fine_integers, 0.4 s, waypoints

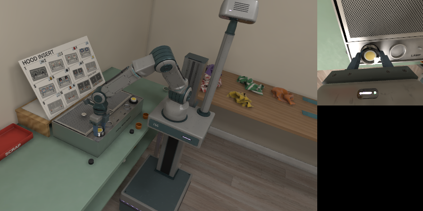R 429 -285 966, 1 1 -100, -100 -3 -1, 57. Base. Camera 1237 294 1834, -79 -27 -56, -42 89 16
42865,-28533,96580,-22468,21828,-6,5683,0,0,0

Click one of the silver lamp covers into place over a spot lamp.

42865,-28532,96572,-22467,21829,-7,7083,25,-3,-1
